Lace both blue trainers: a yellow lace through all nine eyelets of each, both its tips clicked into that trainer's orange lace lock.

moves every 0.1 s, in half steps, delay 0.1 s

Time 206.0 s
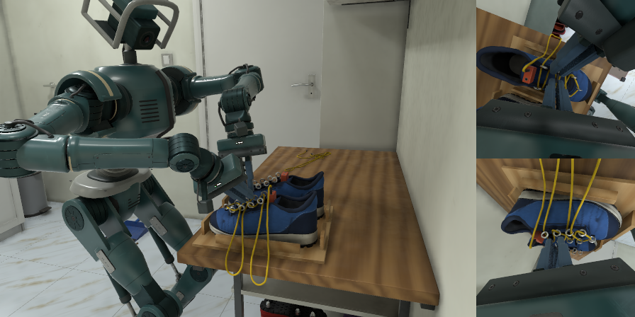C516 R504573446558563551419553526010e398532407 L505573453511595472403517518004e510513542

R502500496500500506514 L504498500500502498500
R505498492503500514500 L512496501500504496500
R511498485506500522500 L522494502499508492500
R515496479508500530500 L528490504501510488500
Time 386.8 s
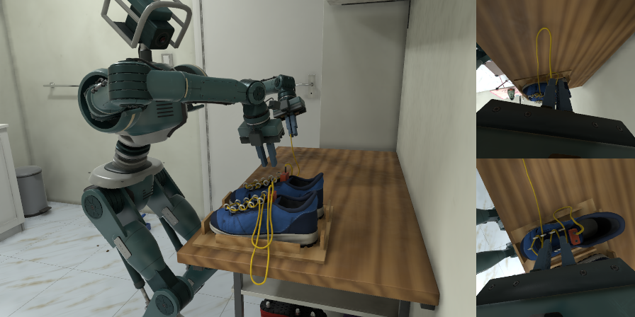C516 R520567491525594522586489451017e445506438 L547563558506577436583461460004e512533659

R498520524 L456514395488504495500
R503518518 L459514397488504495500
R505510508 L459516397487502493500
L459516397487502493500e531528422
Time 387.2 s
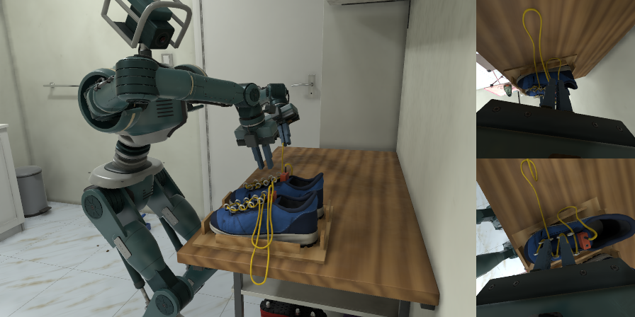C516 R519571496525595516585486449017e449505440 L537566533508570429580453463004e522542643

R500500500 L459514397487504493500e526530418
Re500492502 L463516404
L466524420496502498500
L474526440496500498500
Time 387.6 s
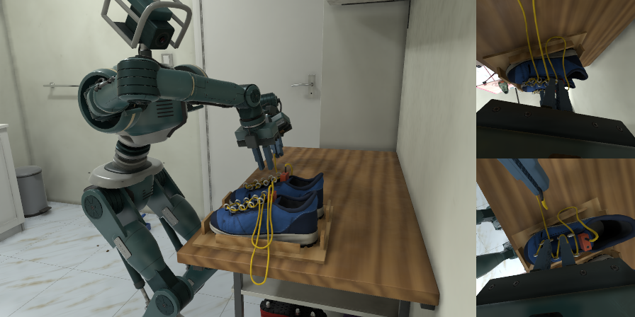C516 R519571496525595516585486449017e449504441 L528570512509565424577448464004e526548626

L481524457
L488516473
hold
hold
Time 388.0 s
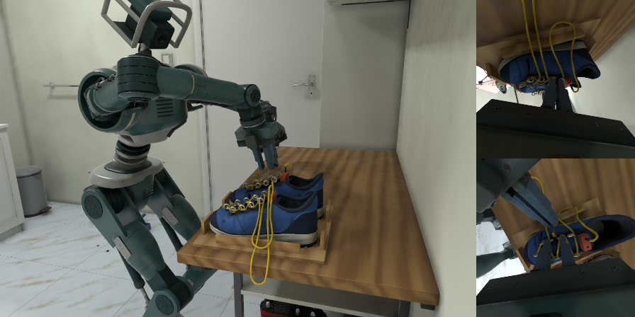C516 R519571496525595516585486449017e449504440 L525574504509563423577447465004e526552619

hold
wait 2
L498498500
hold
hold
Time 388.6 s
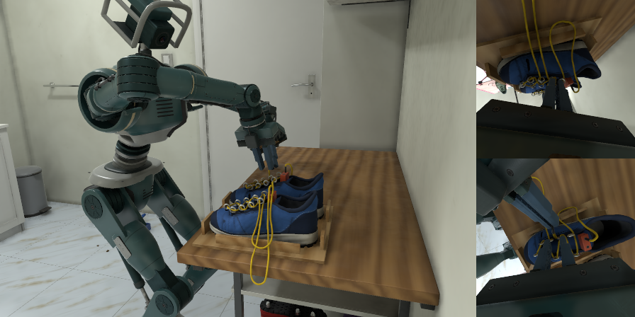C516 R519571496525595516585486449017e449504440 L524574504509563423577447465004e526552620

hold
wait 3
R505500508
R507502514500498500500
R507502516
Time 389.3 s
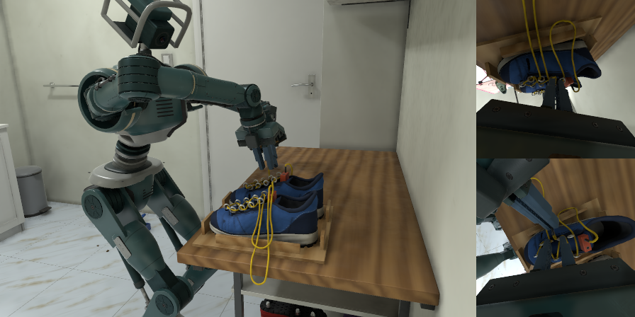C516 R520571497525595516585486449017e449504441 L524574504509563423577446465004e526552619

R507502512500498498500
R504500506
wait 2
R500500500500500500482
hold
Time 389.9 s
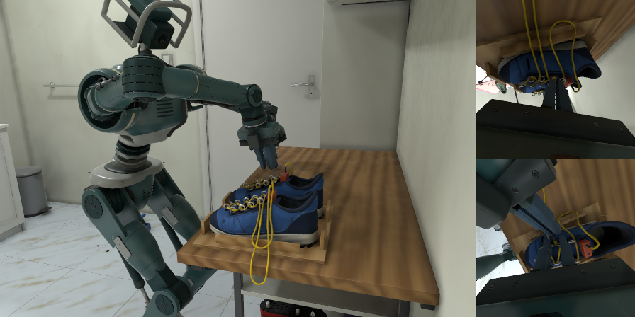C516 R521571499526595517586485450017e451504442 L524574504509563423577446465004e526552619

hold
hold
hold
hold
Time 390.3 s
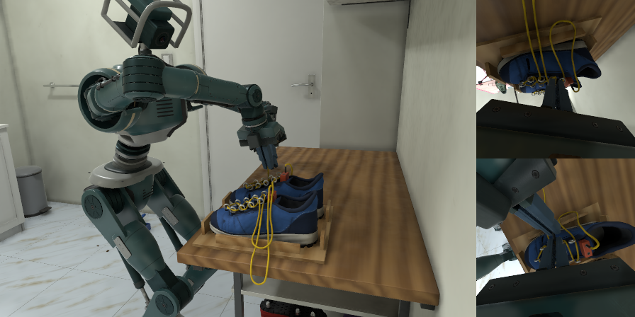C516 R521572499526595517586485450004e451504442 L524574504509563423577446465004e526552619

hold
hold
L500500500500500500510
L500498500500500500506
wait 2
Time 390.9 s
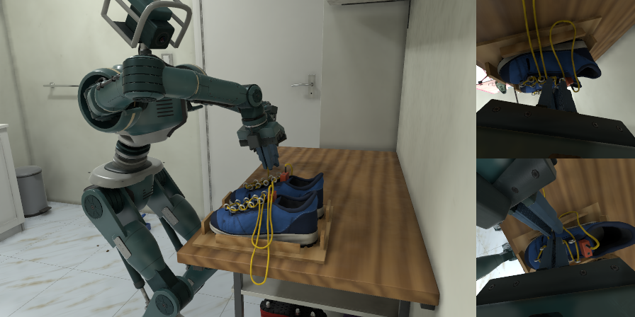C516 R521572499526595517586485450004e451504442 L524573504509563423577446465010e526551619

R498502494502498498500 L498500496504498500520
R491504485505496492500 L495498492512496499500
R484506471511492483500 L491498485520492501500
R479508461515488479500 L486496479526488502500
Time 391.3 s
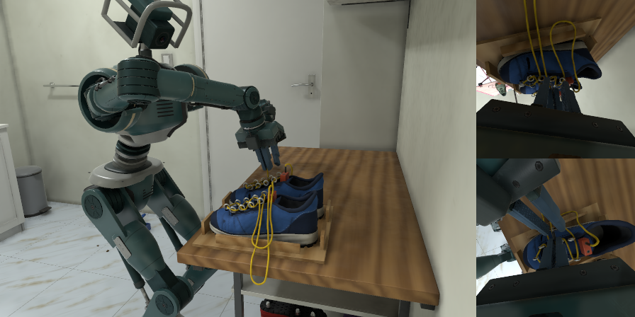C516 R519572495531593521586482452004e445507438 L523573502511569428578449464030e527550614

R477508456516486475500 L484496475528486500500
R477510456516486475500 L484494475530486500500
R477508458516486475500 L484492479530486500500
R477508460514488477500 L487492481526488500500
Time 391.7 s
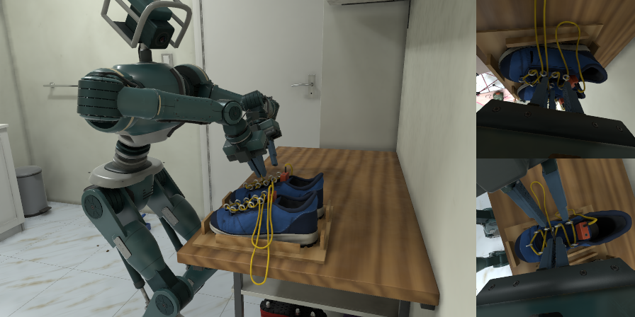C516 R515574487543584533586472458004e432513431 L521572498517581444581456462030e529545602

R481510463511490481500 L489498481522490500500
R488512467507494487500 L492506478516492501500
R494516470506496494500 L494514476510496499500
R498518474 L498522474
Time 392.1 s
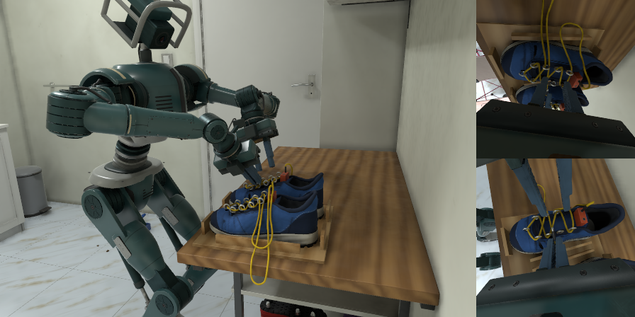C516 R511577479551575542585464461004e416520427 L518573493521588458584462462030e527540586

R509514481 L498522478500500500500
R517506489 L501516486
R518500497 L501508492
R510498499
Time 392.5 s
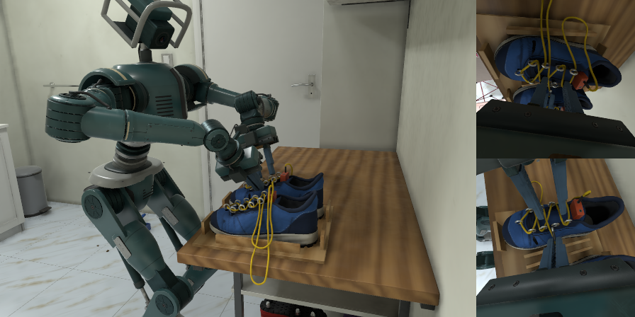C516 R514578476551575542585464461004e418521427 L519576489521588458584462462030e526541584

hold
hold
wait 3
R504506500 L500500500500500500480
R508512501500500498500 L500502498
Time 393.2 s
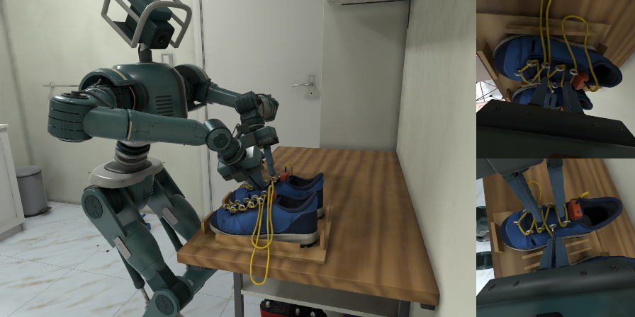C516 R514578476551575542585464461004e418521427 L518576489521588458584462462030e526541584

R508512503 L502506496
R504508506 L504512494
R503502510 L506516494
R505498514 L504516496
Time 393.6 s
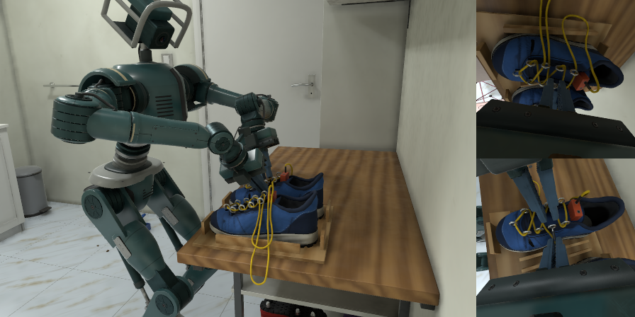C516 R516580477552574542584463461004e420522427 L519578488521588458584462462010e526542583

R507496516 L504512496
R507496518e514492503 L502506498498500500500
R505498514e512492503
R503500508e506494502
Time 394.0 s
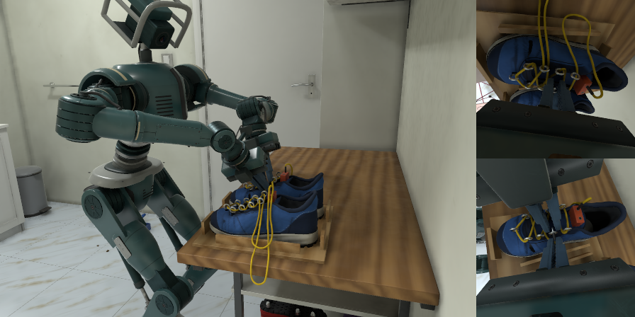C516 R517580480552574542584463461004e422521428 L520580488521588457584462462010e525543583

hold
hold
hold
hold
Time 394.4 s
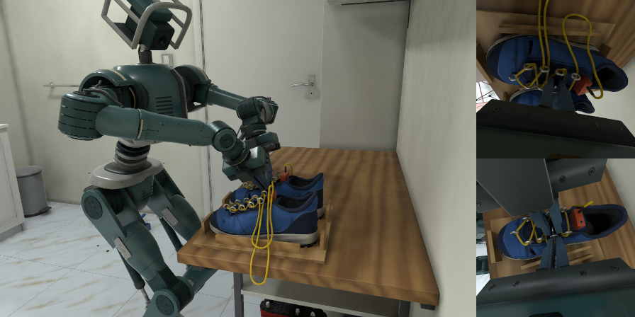C516 R517580481552574542584463461004e423521428 L519580488520588457584462462010e525544583

R500500500 L500502500500500500495
L500502500500500500495
hold
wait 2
L500500500500500500490
